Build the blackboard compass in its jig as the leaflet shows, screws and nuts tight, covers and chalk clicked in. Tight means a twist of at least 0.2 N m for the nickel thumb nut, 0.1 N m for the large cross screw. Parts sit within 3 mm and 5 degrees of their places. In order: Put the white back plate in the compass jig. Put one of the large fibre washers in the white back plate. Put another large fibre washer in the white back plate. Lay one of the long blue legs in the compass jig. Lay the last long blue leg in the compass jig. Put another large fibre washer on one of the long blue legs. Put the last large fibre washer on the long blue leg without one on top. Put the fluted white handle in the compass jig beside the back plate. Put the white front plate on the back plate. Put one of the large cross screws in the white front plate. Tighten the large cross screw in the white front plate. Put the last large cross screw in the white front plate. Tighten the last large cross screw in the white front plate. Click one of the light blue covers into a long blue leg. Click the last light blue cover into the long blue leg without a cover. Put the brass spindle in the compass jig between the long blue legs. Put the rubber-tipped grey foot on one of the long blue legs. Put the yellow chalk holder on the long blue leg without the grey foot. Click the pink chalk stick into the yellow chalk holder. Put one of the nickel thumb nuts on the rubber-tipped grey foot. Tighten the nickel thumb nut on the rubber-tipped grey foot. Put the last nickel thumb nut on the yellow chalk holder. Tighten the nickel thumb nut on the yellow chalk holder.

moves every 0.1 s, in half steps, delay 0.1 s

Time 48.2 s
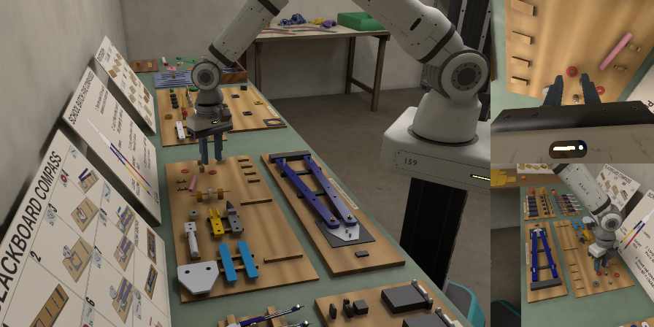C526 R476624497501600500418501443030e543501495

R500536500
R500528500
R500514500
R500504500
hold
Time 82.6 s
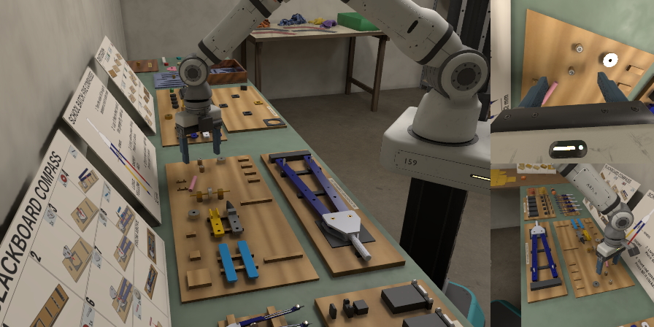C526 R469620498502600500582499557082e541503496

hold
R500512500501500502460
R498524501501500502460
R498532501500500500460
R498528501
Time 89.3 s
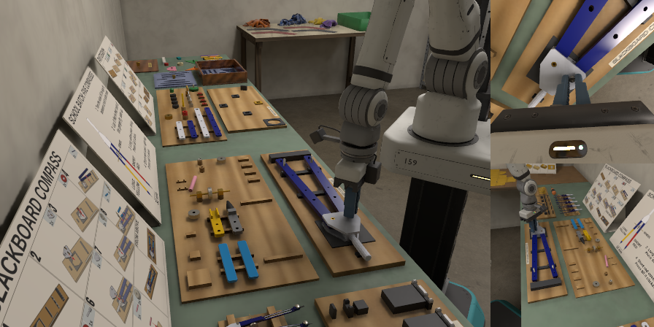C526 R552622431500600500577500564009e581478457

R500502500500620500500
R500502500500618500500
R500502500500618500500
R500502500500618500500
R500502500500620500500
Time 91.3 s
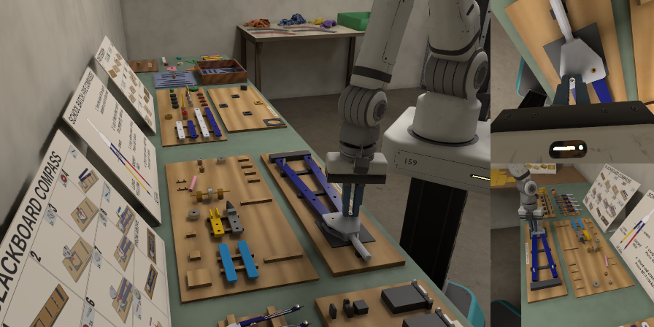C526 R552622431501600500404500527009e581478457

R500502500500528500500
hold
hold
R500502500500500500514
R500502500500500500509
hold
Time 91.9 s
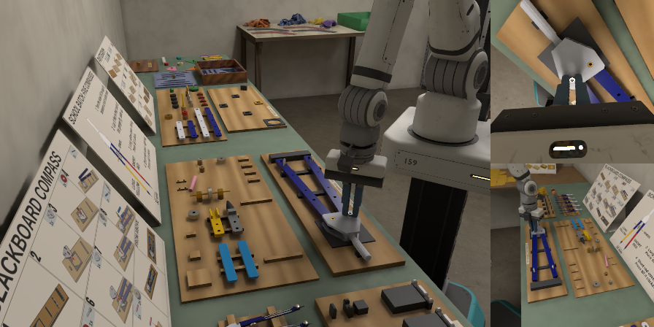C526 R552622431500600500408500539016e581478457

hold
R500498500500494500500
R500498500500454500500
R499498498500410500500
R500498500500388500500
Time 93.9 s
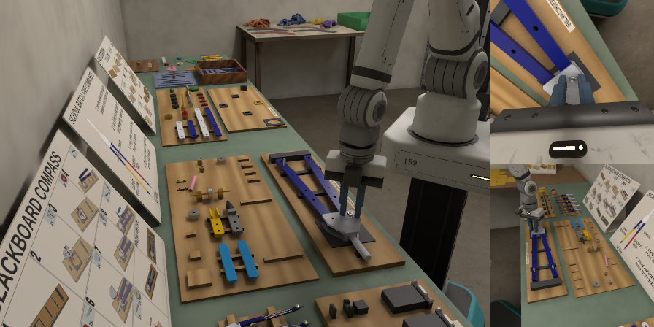C526 R552622431501600500599499484018e581478457

R500500500500382500500
R500500500500382500500
R500500500500382500500
R501500502500382500500
R500500500500384500500
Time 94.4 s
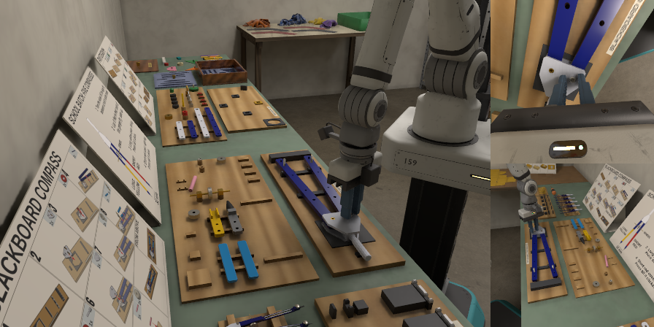C526 R552622431500600501562499578018e581478457

R500500500500384500500
R500500500500382500500
R500500500500390500500
R500498500500430500500
R500498500500472500500
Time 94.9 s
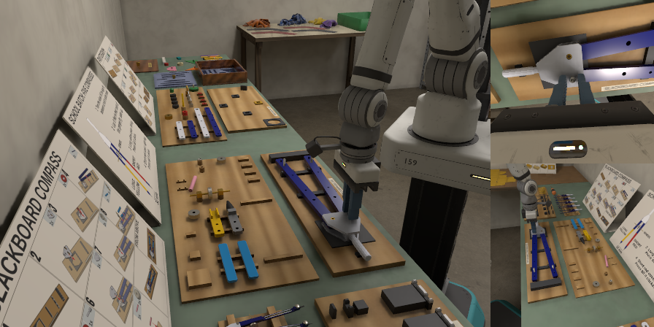C526 R552622431500600501468500595018e581478457

hold
hold
R500500500500502500482
hold
hold
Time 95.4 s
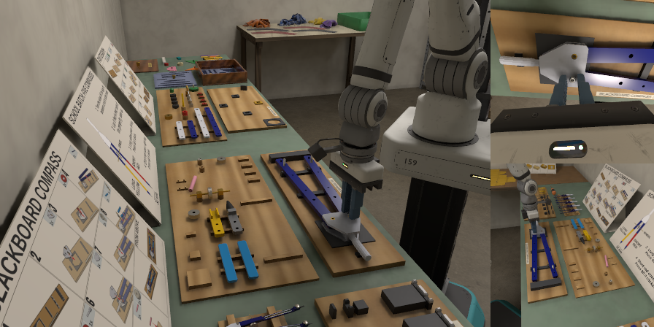C526 R552622431501600501463499593010e581478457

R500500500
R500500500500506500500
R500500500500546500500
R500500500500590500500
R500500500500614500500
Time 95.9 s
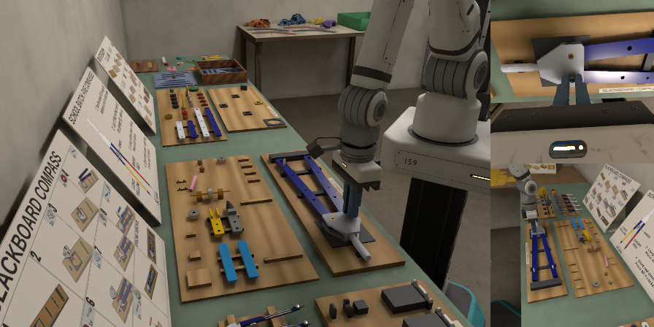C526 R552622431501600501494499600009e581478457

R500500500500616500500
R500500500500616500500
R500500500500618500500
R500500500500618500500
R500500500500618500500
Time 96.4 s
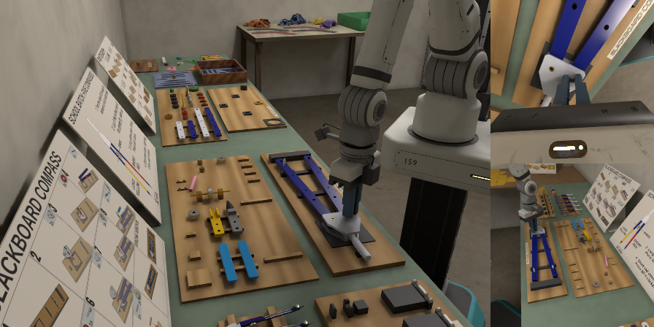C526 R552622431501600500584499554009e581478457

R502500499500618500500
R502500499500618500500
R499500498500616500500
R499500498500616500500
R499500498498618501500
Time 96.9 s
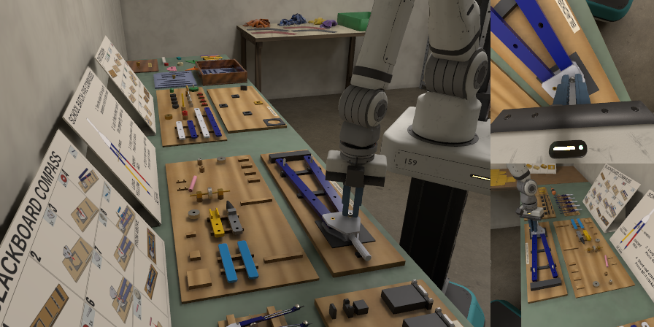C526 R552622431501600501589500454009e581478457

R499500498498618501500
R499500498500618500500
R500500500499618498500
R500500500498618501500
R500500500498618501500
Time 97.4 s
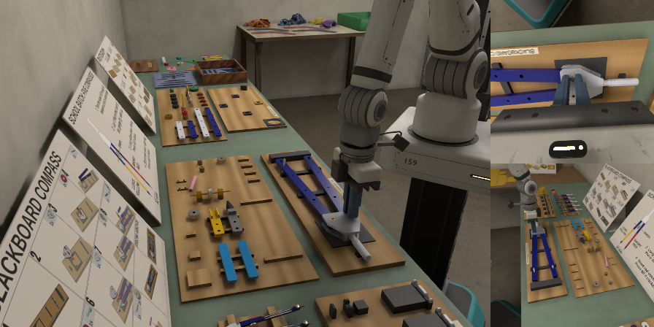C526 R552622431500600500503500400009e581478457

R499500498500616500500
R500500500499616498500
R500500500500618500500
R500500500500618500500
R500500500500618500500
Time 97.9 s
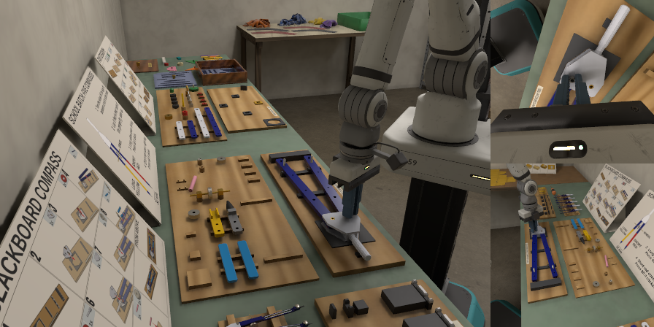C526 R552622431501600501414501448009e581478457

R500500500498618501500
R500500500500618500500
R500500500500610500500
R500500500500570500500
hold
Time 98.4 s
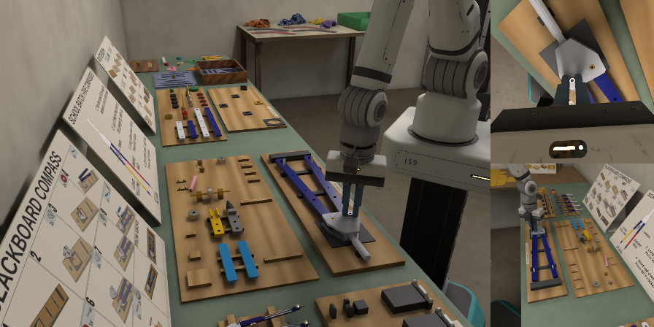C526 R552622431500600501407500538009e581478457

R500500500500504500500
hold
R500500500500500500515
R500500500500500500509
hold
hold
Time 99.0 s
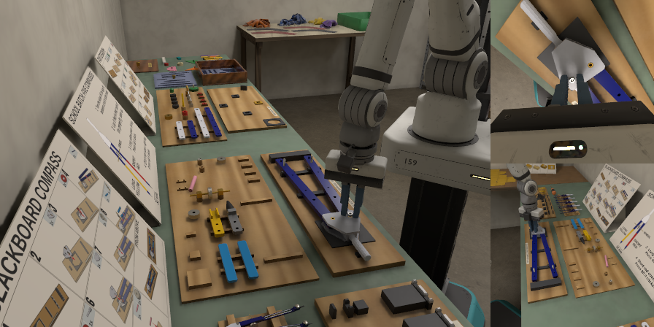C526 R552622431500600501408500539022e581478457

hold
hold
R500500500500492500500
R500500500500452500500
R500500500500410500500
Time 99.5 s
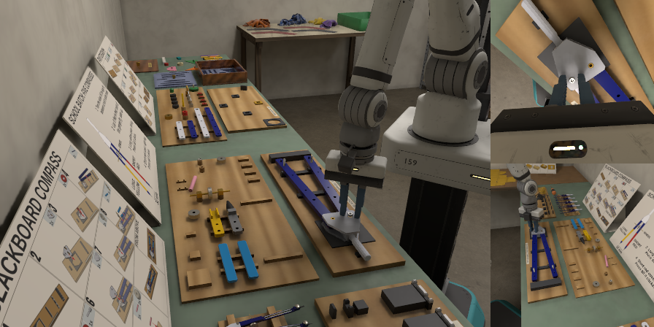C526 R552622431500600501404500527018e581479457

R500500500500388500500
R500500500500384500500
R500500500500382500500
R500498500500382500500
R500498500500382500500
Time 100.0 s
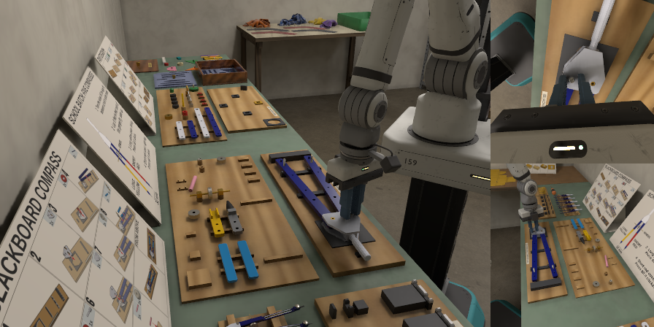C526 R552622431500600501428501431018e581478457

R500500500500384500500
R500500500500384500500
R500500500500382500500
R500500500500382500500
R501500502500382500500
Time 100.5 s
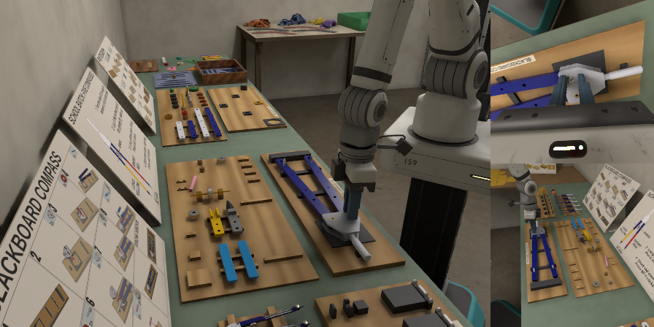C526 R552622431500600500525500403018e581478457

R500500500500382500500
R500498500500382500500
R500500500501384502500
R500500500501384502500
R500500500500382500500
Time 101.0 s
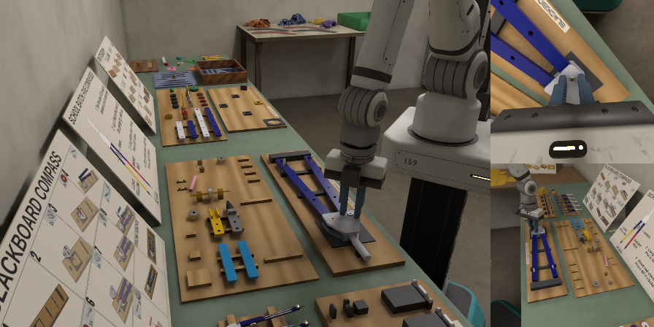C526 R552622431500600501596500473018e581478457

R500500500500382500500
R500500500500382500500
R500500500500382500500
R500498500500384500500
R501498502500384500500
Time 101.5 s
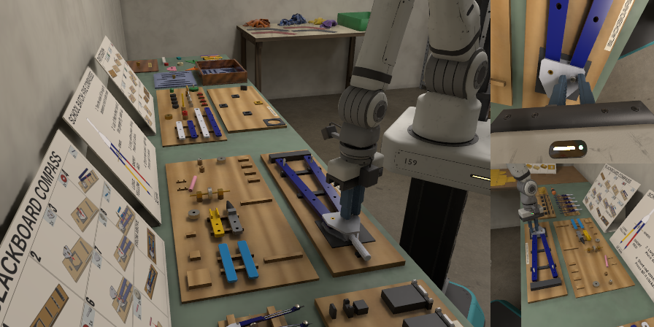C526 R552622431501600500570499571018e581479457

R500500500500382500500
R500500500500382500500
R500500500500382500500
R500500500498390501500
R500500500498430501500
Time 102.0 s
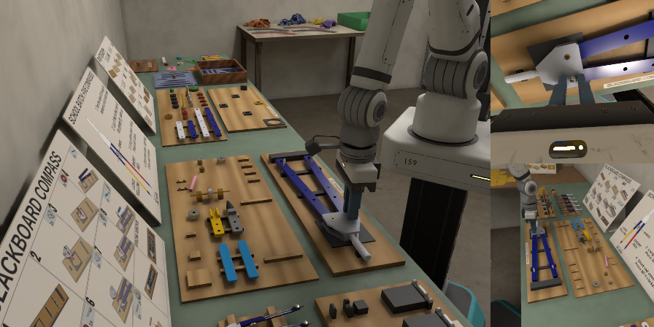C526 R552622431500600500467500595018e581479457

R498500501500472500500
hold
hold
R500498500500502500482
hold
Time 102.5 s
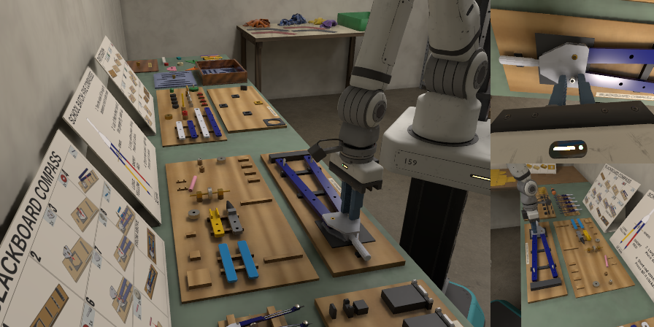C526 R551622431501600500463500593016e581479457

hold
hold
R500500500500508500500
R501500502500546500500
R501500502500590500500
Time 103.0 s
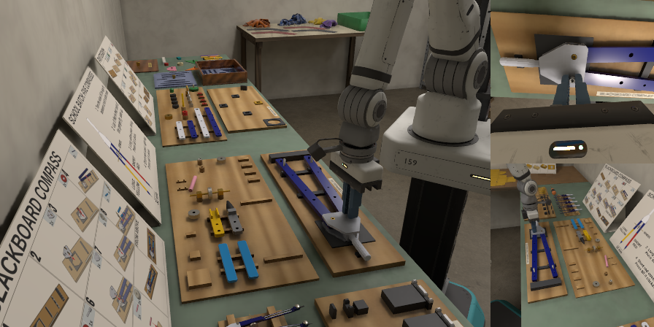C526 R551622431500600500484500599009e581478457

R500500500500612500500
R502500499500616500500
R502500499500618500500
R502500499500618500500
R502500499499618498500
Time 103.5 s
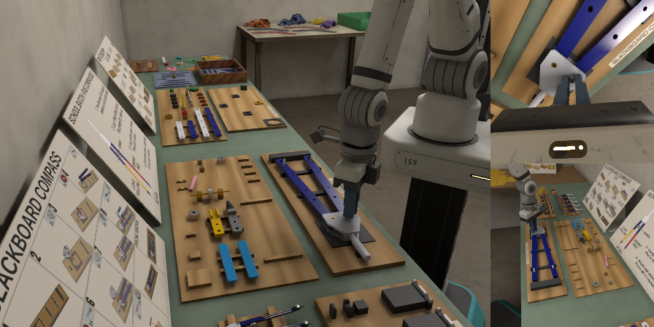C526 R552622431500600501571500571009e581478457

R500500497499616498500
R500500497500616500500
R500500497500618500500
R500502497500618500500
R499502498497618500500
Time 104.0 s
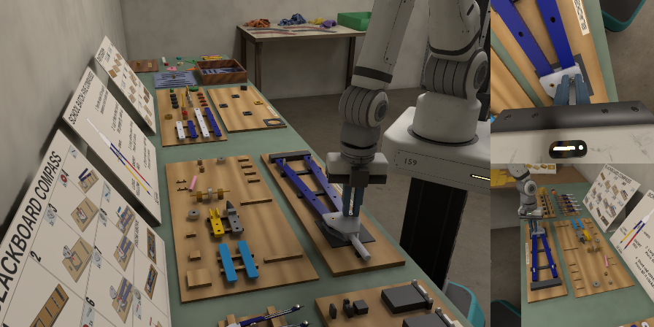C526 R552622432500600501596500473009e581478457

R497500497498618501500
R497500497500618500500
R499500498500616500500
R499502498498616501500
R499500498498618501500
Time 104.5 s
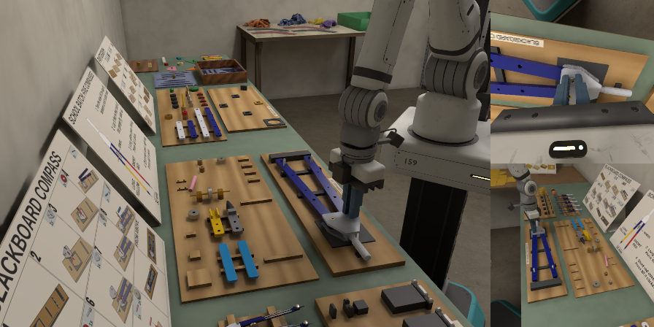C526 R552622431500600501524501403009e581478457

R499500498500618500500
R499500498500618500500
R499500498498618501500
R500500500498618501500
R500500500498618501500
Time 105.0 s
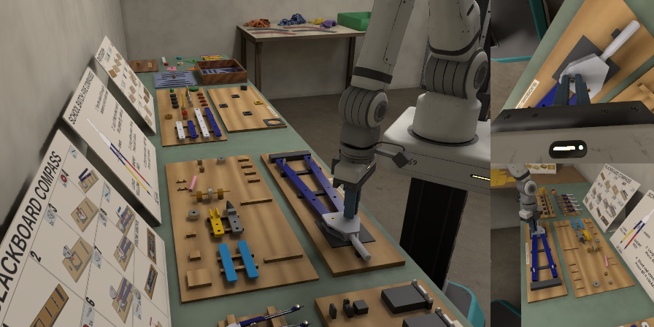C526 R552622431500600501427501431009e581479457

R500500500500618500500
R500500500500616500500
R498500501500616500500
R500500500500610500500
R500500500500572500500
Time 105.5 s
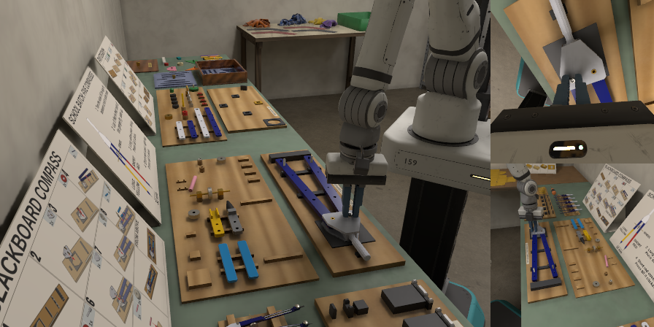C526 R552622431500600501404500528009e581479457

hold
hold
hold
R500500500500500500514
R500500500500500500509
hold
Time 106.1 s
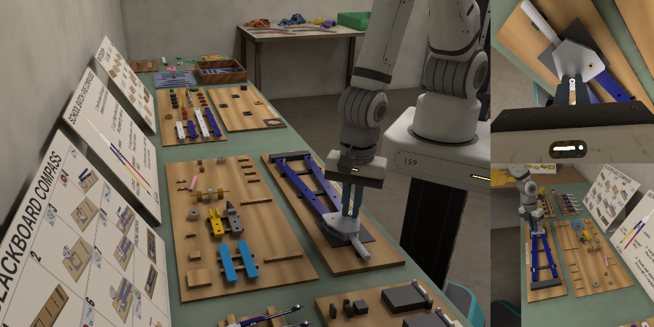C526 R552622431500600501408500539015e581479457

hold
R500500500500474500500
R500500500500430500500
R500500500500396500500
R501500502500384500500
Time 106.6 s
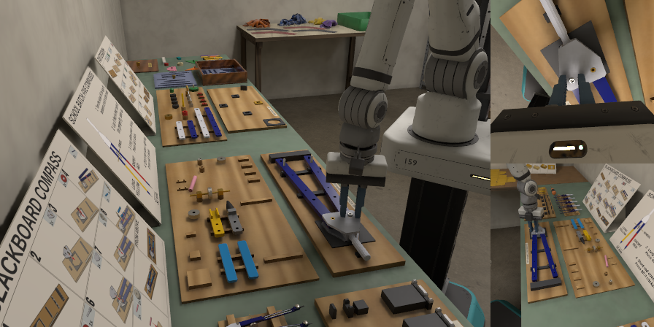C526 R552622431500600501400500498018e581479457

R501500502500384500500
R500500500500384500500
R500500500500382500500
R500498500500382500500
R500498500500382500500
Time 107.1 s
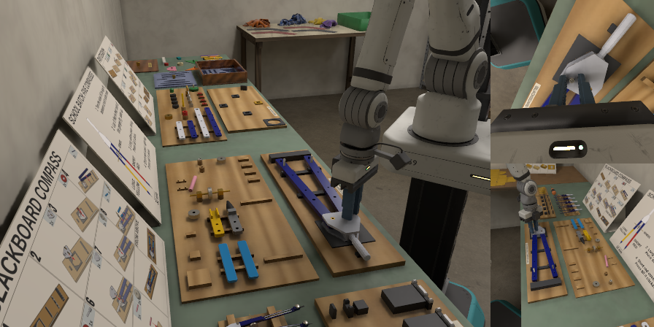C526 R552622431500600500453500412018e581479457

R500500500500382500500
R500500500500382500500
R500500500500384500500
R500500500500384500500
R500500500500382500500
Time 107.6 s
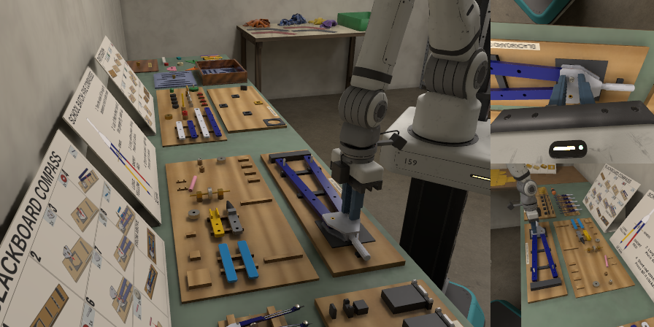C526 R552622431500600500553500415018e581479457

R500500500501382502500
R500500500501382502500
R500500500500382500500
R500500500500382500500
R498498501500384500500
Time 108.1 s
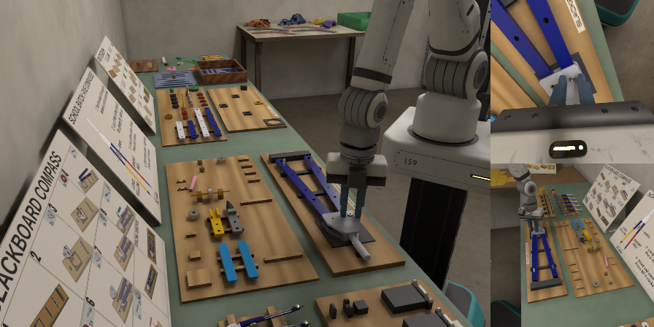C526 R552622431500600500600500505018e581479457

R500498500500384500500
R500500500500382500500
R500500500501382502500
R500500500501382502500
R500500500500382500500
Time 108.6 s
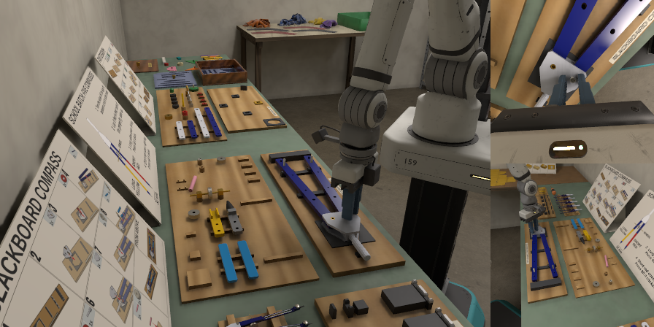C526 R552622431500600501544499590018e581479457

R501500502500382500500
R500500500500384500500
R500498500500408500500
R500500500500452500500
hold
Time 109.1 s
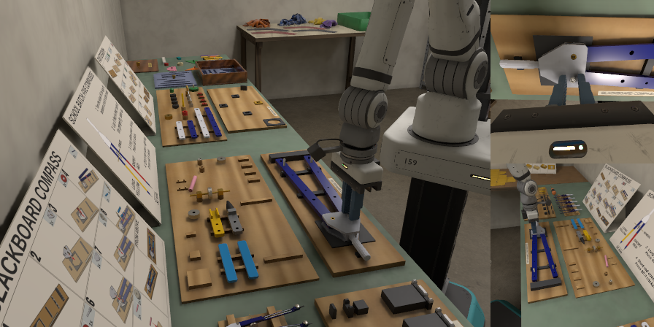C526 R552622431500600501463500593018e581479457

hold
hold
R500498500500502500482
hold
hold
R500500500
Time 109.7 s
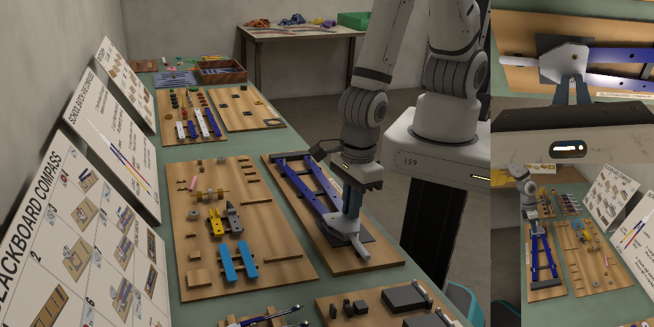C526 R552622431500600501463499593009e581479457

R500500500500524500500
R500500500500570500500
R500500500500604500500
R500500500500616500500
R500500500500616500500
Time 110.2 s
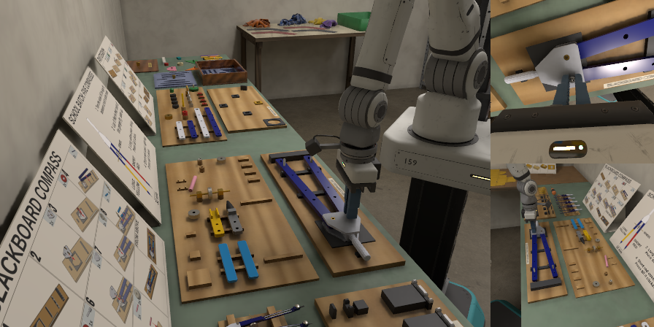C526 R552622431500600501515499599009e581479457

R500500500500618500500
R500500500500618500500
R500500500500618500500
R499500498500616500500
R499500498498618501500
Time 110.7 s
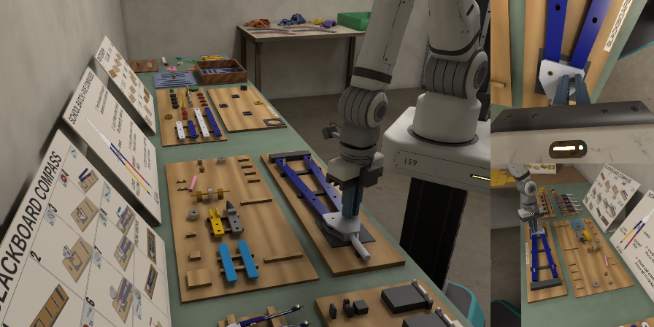C526 R552622431500600501594499535009e581479457

R499500498498618501500
R500500497500618500500
R500500497499616498500
R499500498498616501500
R499500498498618501500
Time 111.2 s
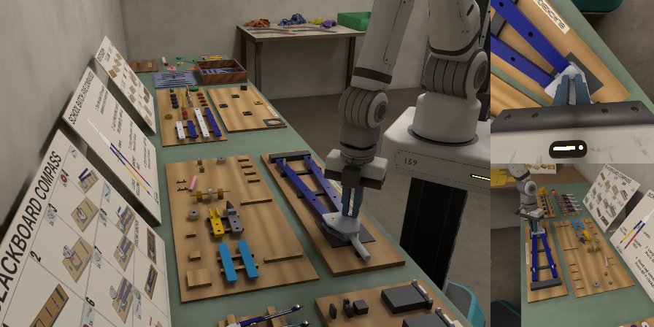C526 R552622431500600501577500436009e581479457

R499500498500618500500
R499500498499618498500
R500500500498618501500
R500500500498618501500
R500500500500616500500
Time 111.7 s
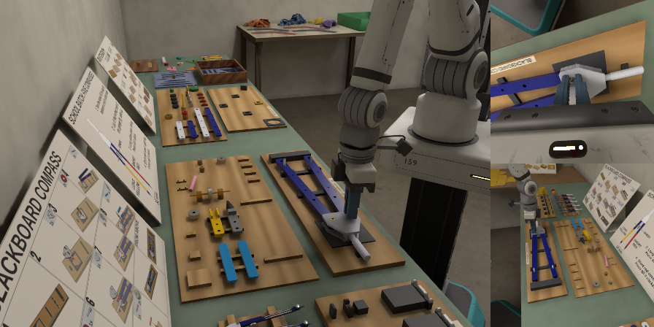C526 R552622431500600501482501402009e581479457

R500500500500616500500
R500500500500618500500
R500500500500618500500
R500500500500618500500
R500500500498618501500
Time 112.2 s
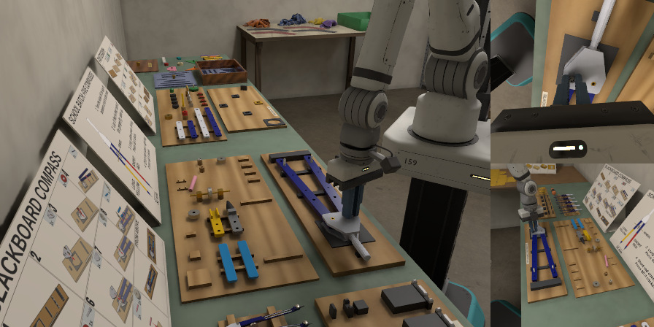C526 R552622431500600501403501477009e581479457

R500500500498618501500
R500500500500592500500
R500500500500546500500
hold
hold
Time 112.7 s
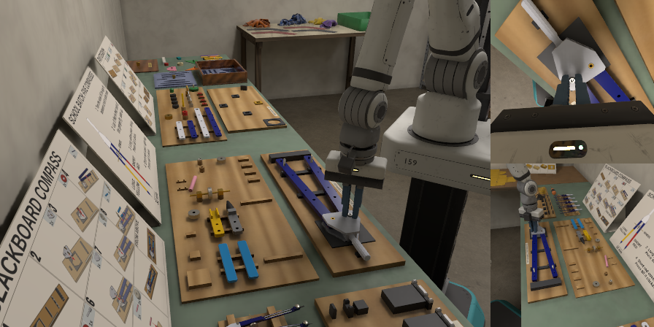C526 R552622431500600501408500539009e581479457

R500500500500500500515
R500500500500500500509
hold
hold
R500500500500492500500
R500500500500454500500
